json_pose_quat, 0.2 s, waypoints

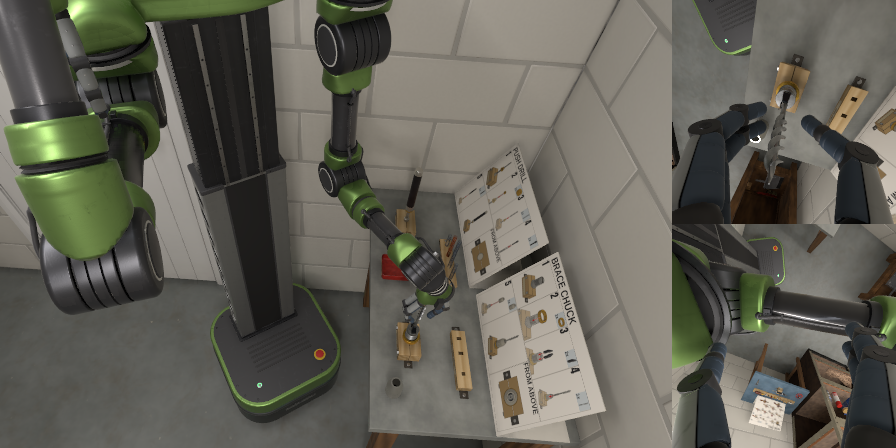R 213 -266 1704, 0 0 -100, 100 0 0, 126, tips 0 -75 146, 12 74 147, -12 74 147. L 444 269 982, -4 -11 -99, 37 92 -11, 38, tips 0 28 145, 12 -27 147, -12 -27 146. Camera 796 -236 2034, -53 34 -78, 49 87 4
{"right": {"position": [0.213, -0.266, 1.704], "rotation": [0.001, -0.707, -0.707, 0.000], "gripper": 0.126, "thumb": [0.000, -0.075, 0.146], "index": [0.012, 0.074, 0.147], "middle": [-0.012, 0.074, 0.147]}, "left": {"position": [0.444, 0.269, 0.982], "rotation": [0.009, -0.190, -0.980, 0.056], "gripper": 0.038, "thumb": [0.000, 0.028, 0.145], "index": [0.012, -0.027, 0.147], "middle": [-0.012, -0.027, 0.146]}}

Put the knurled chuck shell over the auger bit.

{"right": {"rotation": [0.001, -0.708, -0.707, 0.000]}, "left": {"index": [0.012, -0.027, 0.146]}}
